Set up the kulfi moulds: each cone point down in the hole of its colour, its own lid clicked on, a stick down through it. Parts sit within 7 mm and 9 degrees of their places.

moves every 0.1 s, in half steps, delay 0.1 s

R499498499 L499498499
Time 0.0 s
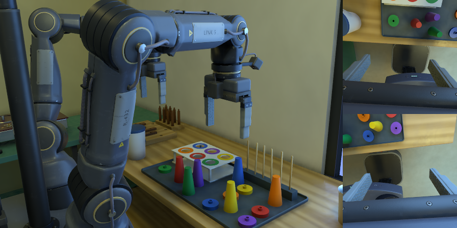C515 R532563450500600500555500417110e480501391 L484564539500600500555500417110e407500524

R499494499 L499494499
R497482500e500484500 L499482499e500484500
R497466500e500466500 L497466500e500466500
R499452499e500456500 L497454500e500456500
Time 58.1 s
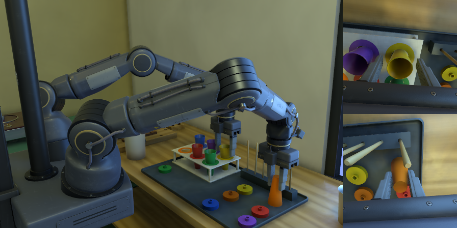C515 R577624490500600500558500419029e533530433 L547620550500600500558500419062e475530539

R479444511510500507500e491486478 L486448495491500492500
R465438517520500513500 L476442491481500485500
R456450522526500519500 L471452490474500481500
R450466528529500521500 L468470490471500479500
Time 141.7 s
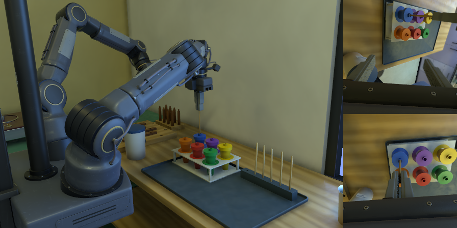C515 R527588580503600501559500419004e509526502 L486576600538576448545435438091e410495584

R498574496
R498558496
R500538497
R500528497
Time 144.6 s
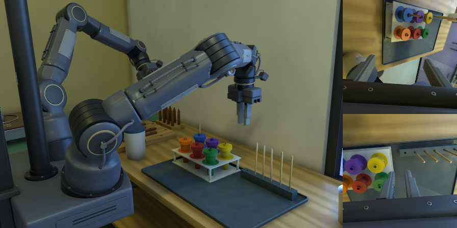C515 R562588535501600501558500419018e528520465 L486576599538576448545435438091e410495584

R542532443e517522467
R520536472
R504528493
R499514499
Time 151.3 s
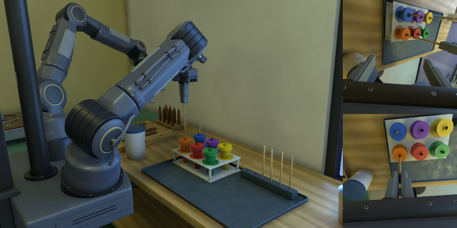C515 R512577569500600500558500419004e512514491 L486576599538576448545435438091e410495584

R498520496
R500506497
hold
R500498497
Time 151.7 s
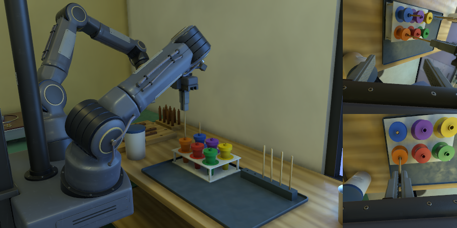C515 R512583569500600500558500419004e513516491 L486576599538576448545435438091e410495584

R500500497
R500512497
R500530497
R499558499
R497578497
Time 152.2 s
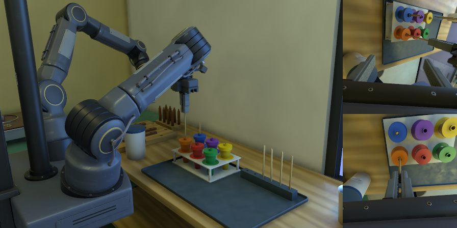C515 R512586569500600500558500419004e513517491 L486576599538576448545435438091e410495584

R498574496
R498560496e513532507
R500542497
R500526497
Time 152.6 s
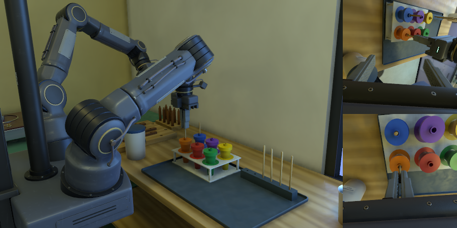C515 R512602569500600500558500419004e516523493 L486576600538576448545435438091e410495584

R500512497
hold
R500500497
hold
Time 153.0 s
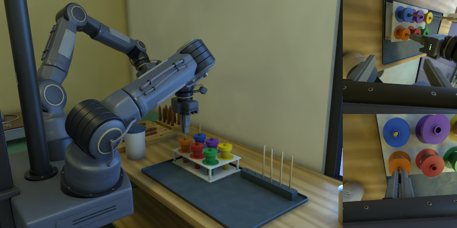C515 R512605569500600500558500419004e516525494 L486576599538576448545435438091e410495584

R500500497500500500514
hold
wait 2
R500496497
R500482497
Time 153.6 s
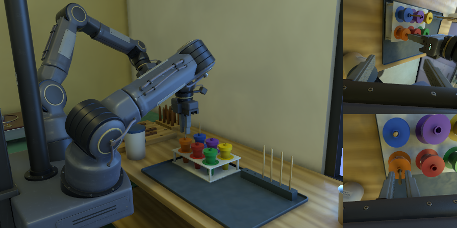C515 R512606569500600500558500419018e516525494 L486576600538576448545435438091e410495584

R500462497
R501434496
R509416490
R535432467e511474464
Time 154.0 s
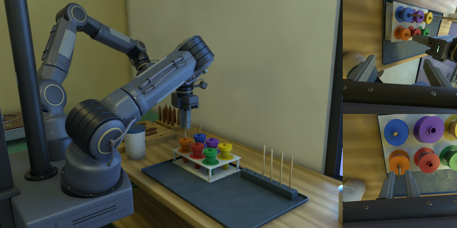C515 R512598569500600500558500419018e515521493 L486576600538576448545435438091e410495584

R563464446e528486447
R579486434e531492439
R582494432e529496439
R583498430e527498441
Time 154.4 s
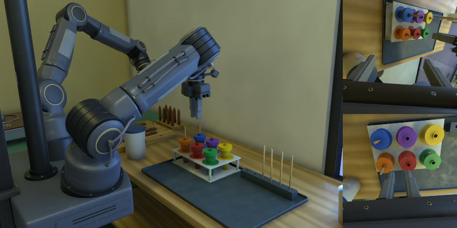C515 R524588560500600500558500419018e519517482 L486576599538576448545435438091e410495584

R581500430e525500444
R583500430e522504447
R582500432e518506451
R583498430e516508453
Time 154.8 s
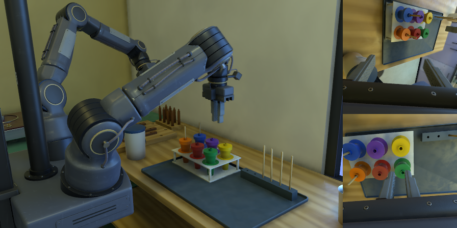C515 R542588545500600500558500419018e525516469 L486576599538576448545435438091e410495584

R582498432
R582498432
R581500433
R574514438
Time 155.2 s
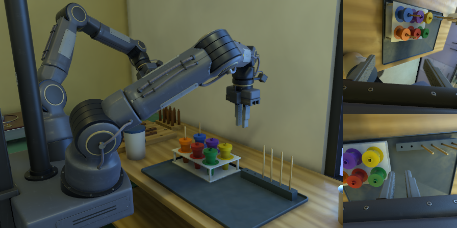C515 R561588530500600500558500419018e528518459 L486576599538576448545435438091e410495584

R563528446e519530479
R537534469
R511532488
R499520499
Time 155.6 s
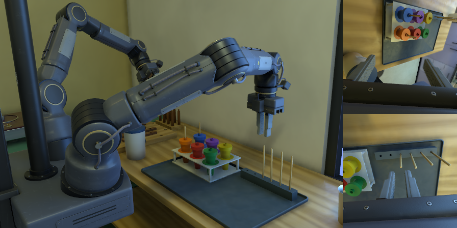C515 R574593519500600500558500419018e531522454 L486576599538576448545435438091e410495584

hold
hold
hold
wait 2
R497498500
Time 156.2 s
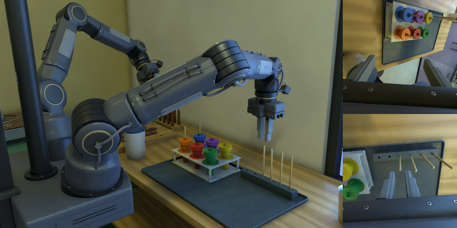C515 R574596519500600500558500419018e531523454 L486576599538576448545435438091e410495584

hold
R497498500
hold
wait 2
R499510499
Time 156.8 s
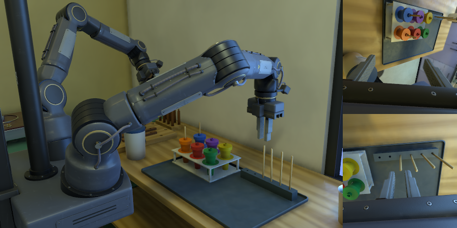C515 R574596519500600500558500419018e531523454 L486576599538576448545435438091e410495584

R499522499
R500538497
R500546497
R500540497
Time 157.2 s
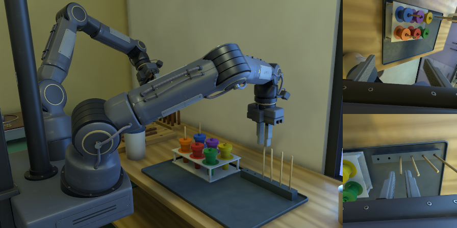C515 R574602519500600500558500419018e532525455 L486576599538576448545435438091e410495584

R498526496
R498514496
hold
hold
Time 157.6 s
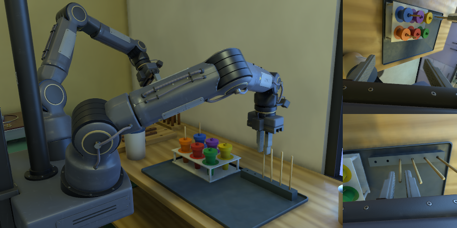C515 R574607519500600500558500419018e533528455 L486576599538576448545435438091e410495584

R499498499500500500482
hold
hold
hold
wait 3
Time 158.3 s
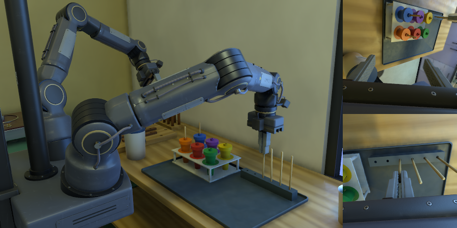C515 R574607519500600500558500419004e533528455 L486576599538576448545435438091e410495584

hold
R499482499
R499460499
R496430502e490478499
R489410509e486470503
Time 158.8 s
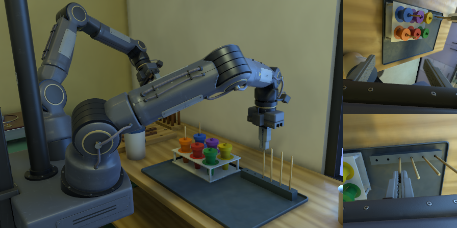C515 R574602519500600500558500419004e532526455 L486576599538576448545435438091e410495584

R474406528e482466519
R457418547e481472532
R443442565
R434460578
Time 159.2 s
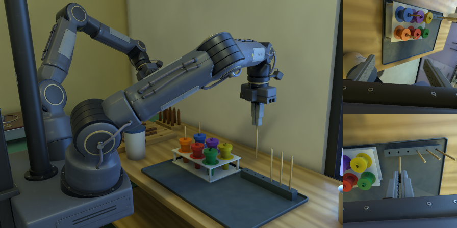C515 R568583526500600500558500419004e529519457 L486576599538576448545435438091e410495584

R430472582
R431474583
R432474579500500503500
R431474581e476510570
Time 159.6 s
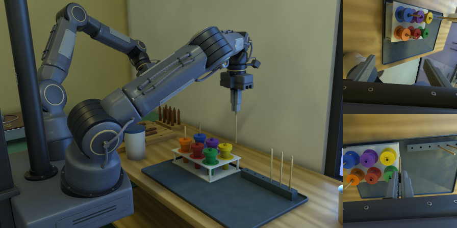C515 R553577545500600499558500419004e524516470 L486576599538576448545435438091e410495584

R432476579e472512572
R437478575e466512572
R451482556e470510556
R469488534
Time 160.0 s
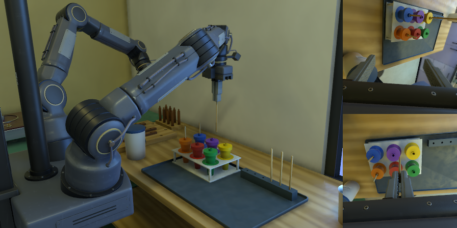C515 R539572562499600499558500419004e518518486 L486576599538576448545435438091e410495584

R486494515
hold
hold
hold
hold
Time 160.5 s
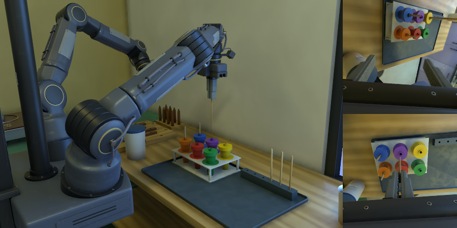C515 R537571565499600500558500419004e515518491 L486576599538576448545435438091e410495584

hold
R500498494
hold
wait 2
R498528496
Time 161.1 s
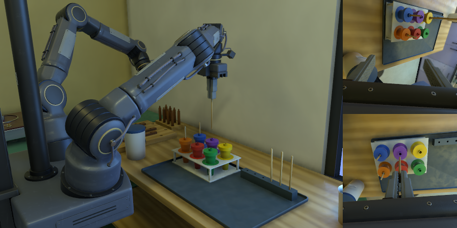C515 R537571565499600500558500419004e515518490 L486576599538576448545435438091e410495584

R498554496
R501554496501500499500
R500538497
R498522496
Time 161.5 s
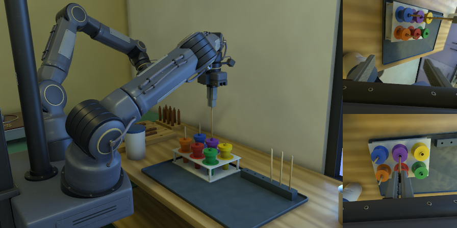C515 R537581565499600500558500419004e518521489 L486576599538576448545435438091e410495584

hold
hold
hold
R499512499
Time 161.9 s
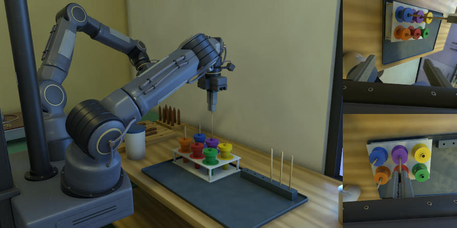C515 R537583565500600500558500419004e518521488 L486576599538576448545435438091e410495584

R499532499
R500560497
R500576497e519538503
R500572497
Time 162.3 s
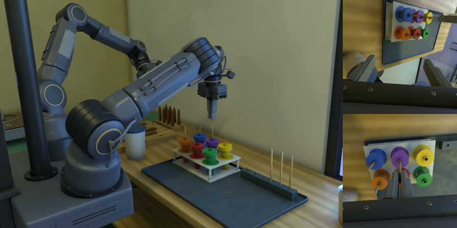C515 R537593565500600500558500419004e519524489 L486576599538576448545435438091e410495584

R498558496
R497540497
R500528497
R500514497
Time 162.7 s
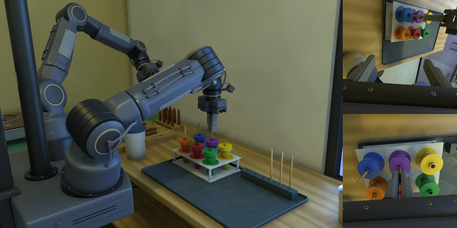C515 R537604565499600500558500419004e522529489 L486576599538576448545435438091e410495584

hold
hold
R499500499500500500514
hold
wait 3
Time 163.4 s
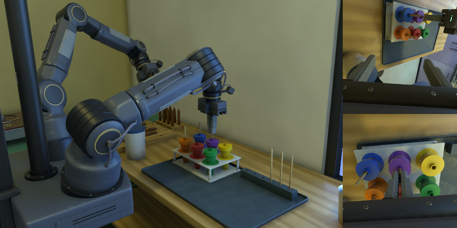C515 R537605565500600500558500419004e522530489 L486576599538576448545435438091e410495584

R500498497
R500490497
R500474497
R500448497
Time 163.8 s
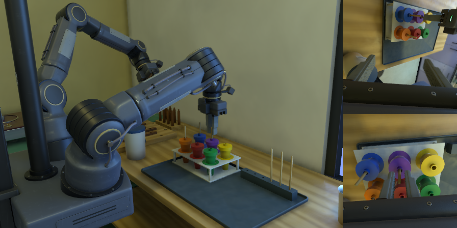C515 R537605565500600500558500419018e522530489 L486576599538576448545435438091e410495584

R501420493
R515420475
R539448446e515478457
R558476425e527488438
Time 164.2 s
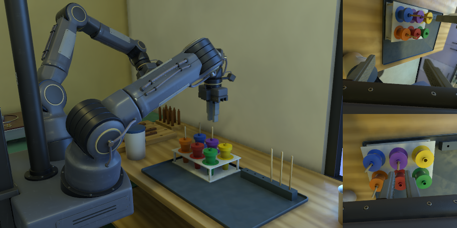C515 R538591563500600500558500419018e520523487 L486576600538576448544435438091e410495584

R564492415e528492434
R564498412e523492434
R564498412e520494437
R566498414e517498440
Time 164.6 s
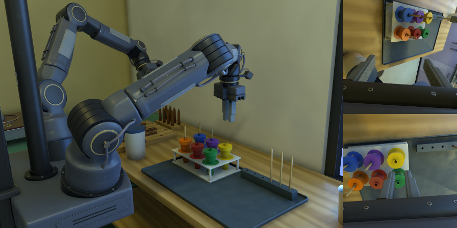C515 R552588546500600500558500419018e526520472 L486576599538576448545435438091e410495584

R564498415e515500443
R563500417e512502449
R563498414e509502451
R560508417e509508454
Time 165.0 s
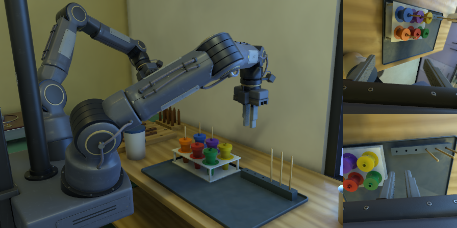C515 R566588527499600500558501419018e529519459 L486576599538576448545435438091e410495584

R555520426e511516461
R540532447
R519536474
R504526493
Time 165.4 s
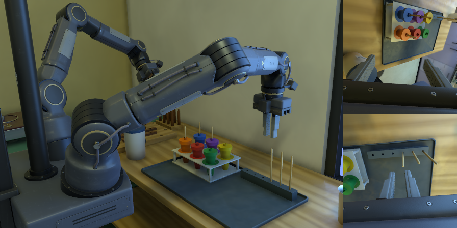C515 R578592512499600500558501419018e531522450 L486576599538576448545435438091e410495584

R497512500
hold
hold
hold
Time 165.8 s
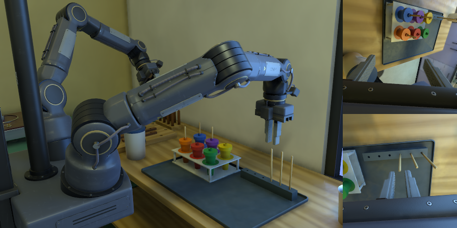C515 R578596511499600500558500419018e532523450 L486576599538576448545435438091e410495584

hold
hold
R497498500
hold
R497498500
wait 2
R499510499
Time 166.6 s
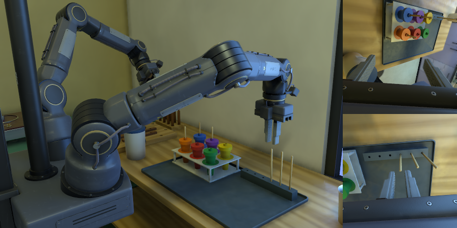C515 R578596512499600500558500419018e532523450 L486576599538576448545435438091e410495584

R496522499
R497536497
R498544496
R501540496501500499500
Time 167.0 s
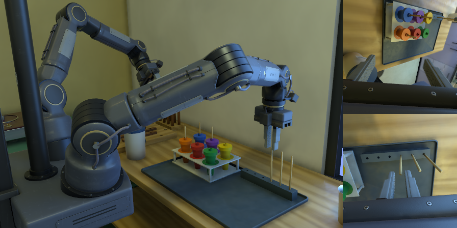C515 R578602511499600500558500419018e532525450 L486576599538576448545435438091e410495584

R501528496
R500512497
hold
hold
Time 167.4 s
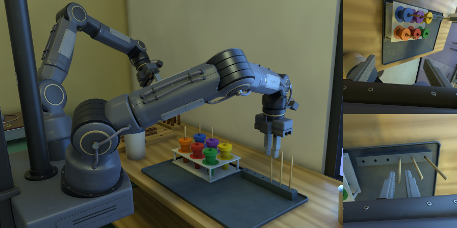C515 R578607511500600500558500419018e533528450 L486576599538576448545435438091e410495584

R499498499500500500482
hold
hold
hold
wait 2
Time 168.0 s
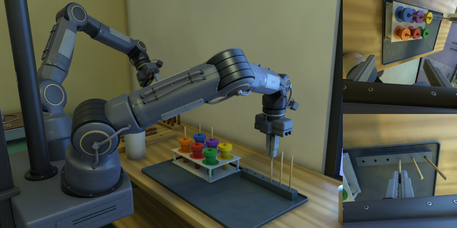C515 R578607511500600500558500419004e533528450 L486576599538576448545435438091e410495584

hold
hold
hold
R497482497
R497462497e496490499
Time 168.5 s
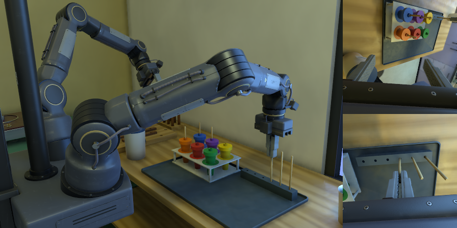C515 R578607511500600500558500419004e533528450 L486576599538576448545435438091e410495584

R494430500e490476499
R487408505e485464502
R467408521e481458509
R446422538e481462518
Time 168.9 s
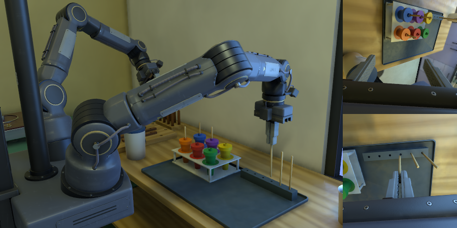C515 R577594511500600500558500419004e531522449 L486575599538576448545435438091e410495584

R427442553499500501500e481468526
R418464560e484476532
R415476563499500501500e486484536
R413478564e486486542
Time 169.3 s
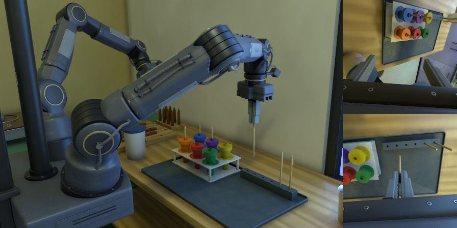C515 R561581524500600500558500419004e526513455 L486576599538576448545435438091e410495584

R413478564e485488543
R413478564499500501500e484490547
R413478564e482492552
R413478564e481494553
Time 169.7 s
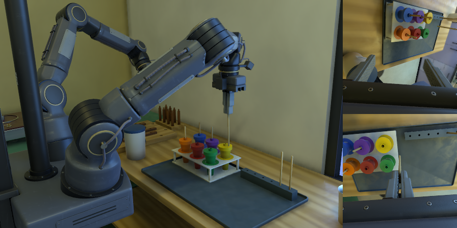C515 R545577537499600499558500419004e523511462 L486576599538576448545435438091e410495584

R418480560
R423480557500500503500
R441486543
R463492528
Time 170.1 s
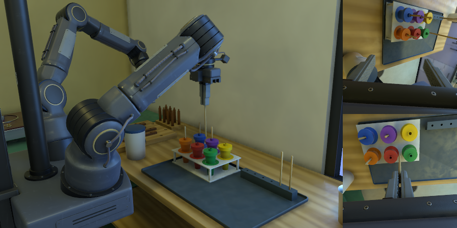C515 R527572551498600498558500419004e518509474 L486576599538576448545435438091e410495584

R482494511
hold
R500498497
hold
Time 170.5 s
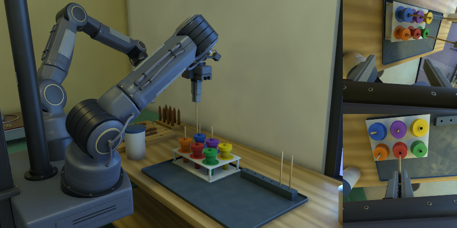C515 R522571555498600498558500419004e516509478 L486576599538576448545435438091e410495584

hold
hold
hold
R501500496
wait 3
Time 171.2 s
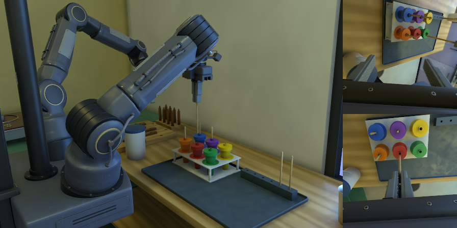C515 R522571555497600498558500419004e516509478 L486576599538576448545435438091e410495584

R497526494
R497552494
R498554496e514524505
R498540496e513522504
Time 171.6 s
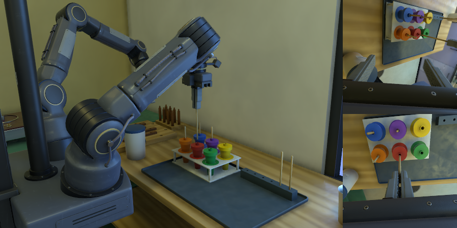C515 R522579554497600498558500419004e518510477 L486576599538576448545435438091e410495584

R498520496500500500500
hold
R499498499
hold
hold
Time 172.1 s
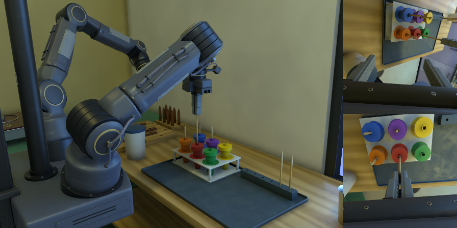C515 R522583554497600498558500419004e519513478 L486576599538576448545435438091e410495584

hold
R500514497
R500532497
R500558497
R500578497
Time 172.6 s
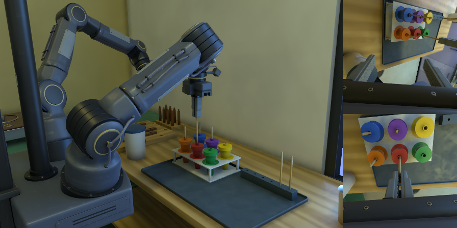C515 R522586554497600498558500419004e520514478 L486576599538576448545435438091e410495584

R498574496
R500558497e513530509
R499540499e512526508
R499528499
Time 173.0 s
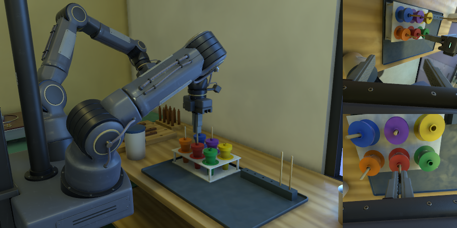C515 R522601554497600498558500419004e522520480 L486576599538576448545435438091e410495584

R499512499
hold
hold
hold
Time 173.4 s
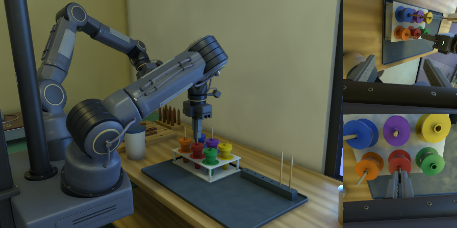C515 R522605554498600498558500419004e523522481 L486576599538576448545435438091e410495584

R500502497500500500514
hold
hold
hold
hold
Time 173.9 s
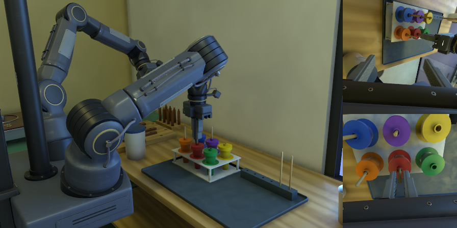C515 R522606554498600498558500419018e523522481 L486576599538576448545435438091e410495584

hold
R500488497
R500474497
R500448497
